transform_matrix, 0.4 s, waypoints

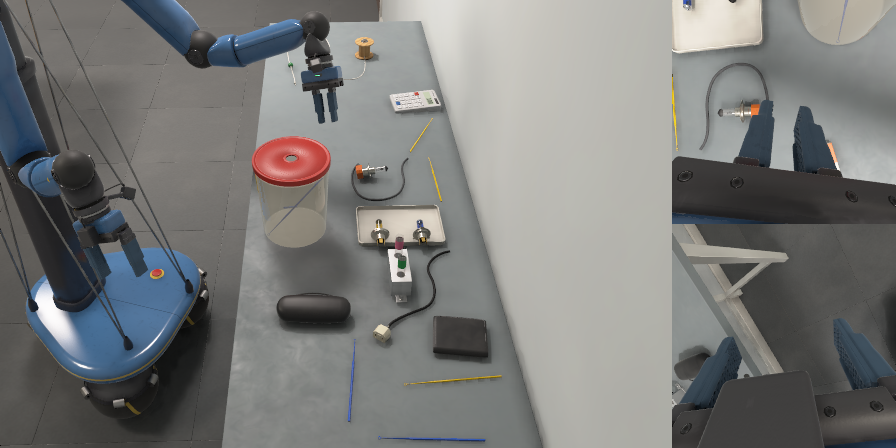R 439 -424 138, 37 -21 -91, -92 5 -38, 94. L 695 170 186, 27 -40 -88, -96 -10 -24, 23. Base. Camera 1133 -1216 1096, -22 72 -66, 96 29 0
right matrix: -0.126 -0.922 0.366 0.439 -0.976 0.049 -0.212 -0.424 0.177 -0.384 -0.906 0.138; gripper: 0.094
left matrix: -0.006 -0.964 0.266 0.695 -0.910 -0.105 -0.402 0.170 0.415 -0.245 -0.876 0.186; gripper: 0.023
base: 0.000 0.000 0.000

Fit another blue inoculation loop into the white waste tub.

left matrix: -0.006 -0.964 0.266 0.695 -0.910 -0.105 -0.402 0.170 0.416 -0.245 -0.876 0.186; gripper: 0.024
base: 0.006 -0.003 0.004
